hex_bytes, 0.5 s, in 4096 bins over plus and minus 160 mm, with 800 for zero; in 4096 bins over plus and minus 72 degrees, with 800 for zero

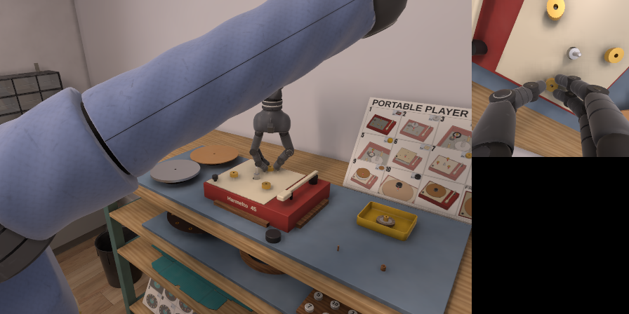R 97 418 935, -1 100 0, -98 -1 21, 13, tips 0 -19 176, 15 17 178, -15 16 177. Base. Camera 506, -1 39 92, 100 3 0

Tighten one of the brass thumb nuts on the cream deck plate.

81280C7FF803801DDDFF78008008008008008008007ED7FC800800800
